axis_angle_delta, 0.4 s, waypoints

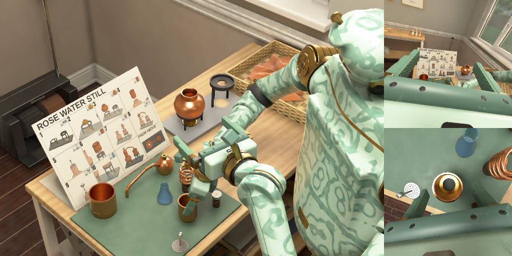R 372 -269 86, 31 -14 -94, -38 -93 1, 82. L 396 -43 544, 31 -95 -7, -95 -31 2, 110. Base. Camera 627 830 1319, -18 -74 -65, -97 23 0

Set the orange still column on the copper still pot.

right position: 0.8 -0.3 -2.1; rotation: 0.42 0.47 -0.77 0.5
left position: 0.0 0.0 0.1; rotation: -0.74 -0.12 0.66 0.1
base: 0.0 0.0 0.0
